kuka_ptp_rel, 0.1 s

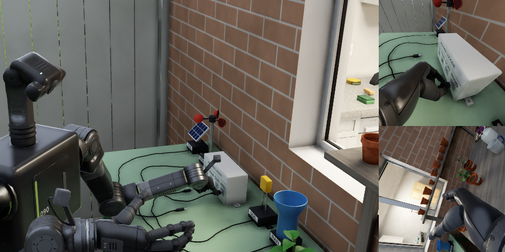R joints 39 48 -2 126 -117 55 -62, 469 -199 494, 37 92 16, 92 -33 -23, 96, tips 15 -12 123, 21 106 124, 4 106 125, -13 107 122, -28 104 102. L joints -2 30 35 94 -18 -82 114, 297 715 51, 47 43 -77, 68 -74 0, 2, tips 16 -35 124, 17 -60 126, 7 -45 63, -10 -43 56, -22 -42 51. Torso joints 361. Base. Camera 789 -973 984, -32 88 -35, 94 35 3

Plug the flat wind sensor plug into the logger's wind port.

L: GRIP(0.0)
L: SET_thumb({thumb_x 0.1, thumb_y -1.4, thumb_z -0.1})
L: SET_index({index_x 0.2, index_y 1.0, index_z -0.9})
